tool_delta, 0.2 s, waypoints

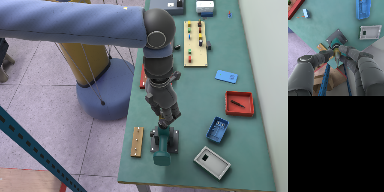R -15 733 454, -1 100 0, 65 1 -76, 12, tips 0 -18 176, 15 17 178, -15 17 178. Base. Camera 1712, -8 80 59, 99 10 0

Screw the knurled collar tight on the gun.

R502500500500500539488t500512495i500490497m500492497 B500500500
